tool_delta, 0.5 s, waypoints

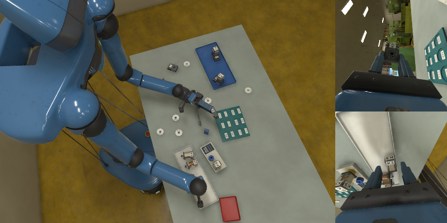R 1 1417 231, -11 97 24, -92 0 -40, 53. L 111 1320 597, 77 -16 -62, 27 96 9, 39. Base. Camera 2294, -8 91 41, 100 9 0

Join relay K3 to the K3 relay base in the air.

R506499552500500499500 L500500500500500500462 B500500500
